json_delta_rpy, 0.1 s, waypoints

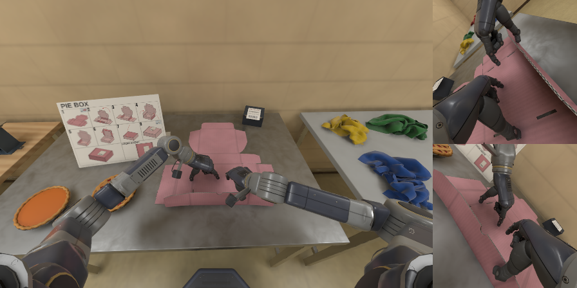R 425 -70 56, 7 4 -100, 89 45 8, 54, tips 13 0 122, 15 95 125, 6 44 74, -10 40 66, -21 39 60. L 497 49 13, 1 -1 -100, -9 100 -1, 71, tips 16 13 122, 16 -103 124, 6 -44 74, -10 -40 66, -22 -39 60. Base. Head 0 45. Camera 113 0 612, 71 0 -71, 0 -100 0

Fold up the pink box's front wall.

{"right": {"position": {"x": -40.0, "y": -20.0, "z": 30.0}, "rotation": {"roll": -1.1, "pitch": 2.8, "yaw": 2.4}, "grip": 0.77, "thumb": {"thumb_x": 2.0, "thumb_y": -15.0, "thumb_z": 0.0}, "index": {"index_x": 1.0, "index_y": 10.0, "index_z": -1.0}, "middle": {"middle_x": 0.0, "middle_y": 0.0, "middle_z": -0.7}, "ring": {"ring_x": 0.1, "ring_y": 0.2, "ring_z": -0.4}, "little": {"little_x": 0.6, "little_y": 0.0, "little_z": -0.9}}, "left": {"position": {"x": -3.0, "y": 1.6, "z": -12.1}, "rotation": {"roll": 0.5, "pitch": 0.2, "yaw": 0.1}, "grip": 0.58, "thumb": {"thumb_x": -0.1, "thumb_y": -5.1, "thumb_z": 1.0}, "index": {"index_x": 2.5, "index_y": 12.0, "index_z": 2.8}, "middle": {"middle_x": 0.2, "middle_y": 0.4, "middle_z": 0.5}, "ring": {"ring_x": -0.1, "ring_y": -0.2, "ring_z": 0.4}, "little": {"little_x": 0.2, "little_y": 0.0, "little_z": -0.1}}, "base": {"forward": 0.3, "left": -0.1, "turn_left": 0.0}, "head": {"pan": 0.5, "tilt": 0.1}}
